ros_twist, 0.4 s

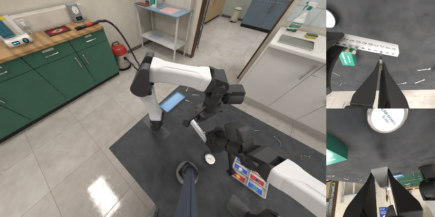R 177 11 76, 20 61 -76, -96 27 -3, 27. L 199 114 146, 18 -8 -98, 28 96 -3, 6. Camera -110 52 634, 39 41 -82, 72 -69 0

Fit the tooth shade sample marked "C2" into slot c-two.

right_twist: {linear: {x: -0.001, y: -0.003, z: -0.002}, angular: {x: -0.01, y: 0.01, z: 0.00}}
right_gripper: {position: 0.017}
left_twist: {linear: {x: 0.001, y: -0.004, z: -0.017}, angular: {x: 0.05, y: 0.05, z: 0.00}}
left_gripper: {position: 0.004}
